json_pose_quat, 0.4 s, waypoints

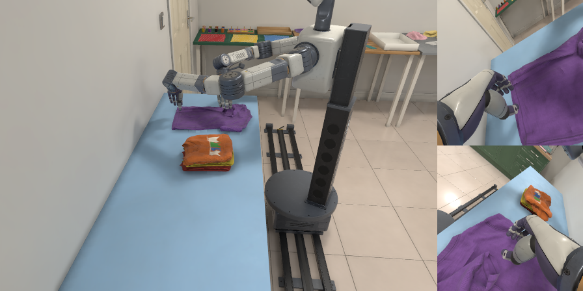R 397 258 96, -8 -8 -99, -54 84 -2, 33, tips 15 23 124, 21 71 125, 4 71 125, -12 71 121, -28 73 109. L 617 387 88, -2 -8 -100, -59 80 -5, 35, tips 15 -22 124, 21 -72 125, 4 -72 126, -13 -72 122, -28 -74 109. Base. Camera -301 1575 816, 42 -72 -55, -86 -50 1
{"right": {"position": [0.397, 0.258, 0.096], "rotation": [0.048, 0.281, -0.958, 0.027], "gripper": 0.033, "thumb": [0.015, 0.023, 0.124], "index": [0.021, 0.071, 0.125], "middle": [0.004, 0.071, 0.125], "ring": [-0.012, 0.071, 0.121], "little": [-0.028, 0.073, 0.109]}, "left": {"position": [0.617, 0.387, 0.088], "rotation": [0.021, 0.312, -0.949, 0.034], "gripper": 0.035, "thumb": [0.015, -0.022, 0.124], "index": [0.021, -0.072, 0.125], "middle": [0.004, -0.072, 0.126], "ring": [-0.013, -0.072, 0.122], "little": [-0.028, -0.074, 0.109]}, "base": [0.000, 0.000, 0.000]}

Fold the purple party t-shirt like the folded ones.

{"right": {"position": [0.410, 0.259, 0.103], "rotation": [0.047, 0.280, -0.958, 0.029], "little": [-0.028, 0.074, 0.109]}, "left": {"position": [0.467, 0.429, 0.112], "rotation": [0.028, 0.344, -0.937, 0.048], "gripper": 0.037, "thumb": [0.015, -0.020, 0.124], "index": [0.021, -0.073, 0.125], "middle": [0.004, -0.073, 0.126], "ring": [-0.013, -0.074, 0.122], "little": [-0.028, -0.076, 0.109]}}
